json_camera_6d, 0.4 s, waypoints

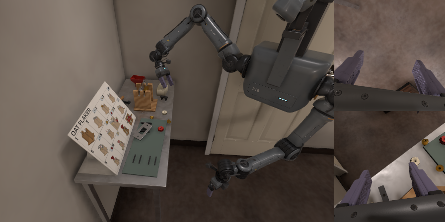R 8 -177 1229, 40 91 7, -56 30 -77, 72. L 274 436 1004, -5 77 63, 86 -29 42, 94. Base. Camera 1623, 0 -78 -63
{"right": {"position": [0.008, -0.177, 1.229], "rotation": [0.728, -0.273, -0.629, -0.557, 0.300, -0.774], "gripper": 0.072}, "left": {"position": [0.274, 0.436, 1.004], "rotation": [-0.503, -0.566, 0.653, 0.863, -0.288, 0.415], "gripper": 0.094}, "base": [0.000, 0.000, 0.000]}

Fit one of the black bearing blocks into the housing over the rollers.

{"right": {"position": [0.013, -0.187, 1.252], "rotation": [0.482, -0.091, -0.871, -0.820, 0.302, -0.485], "gripper": 0.072}, "left": {"position": [0.274, 0.436, 1.004], "rotation": [-0.503, -0.567, 0.653, 0.863, -0.288, 0.415], "gripper": 0.094}, "base": [0.000, 0.000, 0.000]}
